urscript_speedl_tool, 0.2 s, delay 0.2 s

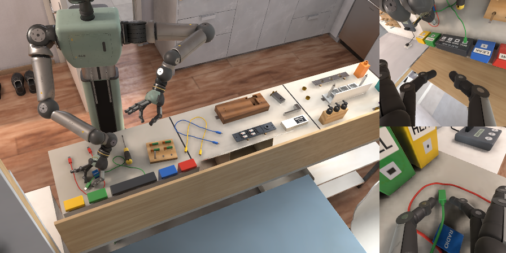R -386 1541 869, -38 62 -69, -89 -4 46, 26, tips 0 -23 145, 23 101 130, 0 21 147, -23 102 130. L -107 1234 1031, -30 64 -70, 87 49 8, 25, tips 0 22 145, 23 -102 129, 0 -20 146, -23 -102 129. Base. Camera 1558, 6 77 63, 100 -7 0

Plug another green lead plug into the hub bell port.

speedl(in_tool([0.000, 0.000, 0.000, 0.00, 0.00, 0.00]), a=5) # right
rq_move(222) # right
set_thumb([0.000, 0.023, -0.001]) # right
set_index([0.000, 0.000, 0.000]) # right
set_middle([0.000, -0.020, 0.000]) # right
set_ring([0.000, 0.000, 0.000]) # right
speedl(in_tool([0.000, 0.000, 0.000, 0.00, 0.00, 0.00]), a=5) # left
rq_move(203) # left
set_thumb([0.000, 0.000, 0.000]) # left
set_index([0.000, 0.000, 0.000]) # left
set_middle([0.000, 0.000, 0.000]) # left
set_ring([0.000, 0.000, 0.000]) # left
set_base([0.000, 0.000, 0.00])
